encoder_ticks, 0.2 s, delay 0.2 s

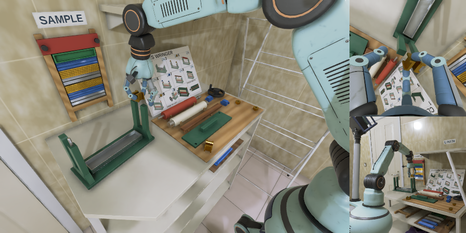R joints -17 28 71 -4 64 10, 576 172 215, 14 3 -99, 98 15 15, 50, tips 0 -56 147, 20 6 145, -20 7 145. Torso joints 266. Base. Camera 102 450 524, 57 -56 -60, -68 -73 3
1851,2366,2860,2004,2781,2158,50,0,-56,147,20,6,145,-20,7,145,266,0,0,2048

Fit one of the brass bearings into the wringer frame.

1849,2367,2876,1996,2765,2170,35,0,-56,147,2,4,138,-3,5,138,266,0,0,2048
